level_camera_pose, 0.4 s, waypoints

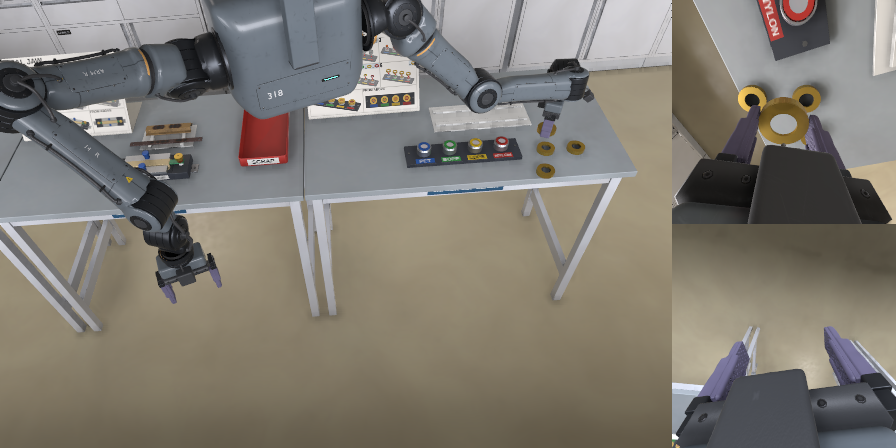R -384 981 641, 0 100 0, -93 0 -37, 94. L 604 1130 1300, 0 100 0, 42 0 91, 57. Base. Camera 1265, -5 77 64, 100 6 0
R404745410500600500407500463094 L651782575500600500542500591057 B500500500

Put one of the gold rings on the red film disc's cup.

L633789583500600500459500591049
